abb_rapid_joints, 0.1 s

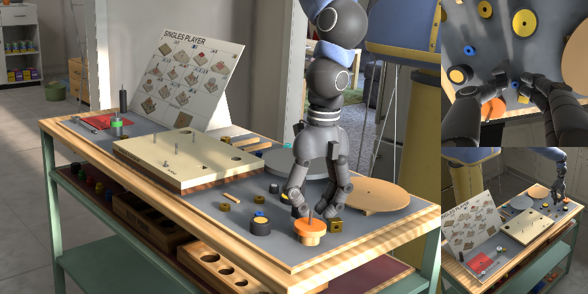R joints 99 -6 -127 80 -54 16 14, 767 193 42, -1 -1 -100, -96 28 0, 22, tips 0 -22 177, 15 22 178, -15 22 178. Torso joints 820. Base. Camera 1512 808 500, -60 -73 -33, -78 62 3
MoveAbsJ [99.4,-6.4,-127.2,79.5,-54.0,15.8,14.2], vmax, fine, tool0;
g_MoveTo 21.6;
Set_thumb [0.0,-22.5,176.8];
Set_index [15.2,21.6,178.3];
Set_middle [-15.2,21.6,178.3];
Set_torso [819.6];
Set_base [0.0,0.0,0.0];

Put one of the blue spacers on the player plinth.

MoveAbsJ [98.6,-6.6,-127.5,79.0,-53.7,15.3,13.9], vmax, fine, tool0;
g_MoveTo 21.7;
Set_thumb [0.0,-22.7,176.9];
Set_index [15.2,21.4,178.4];
Set_middle [-15.2,21.4,178.4];
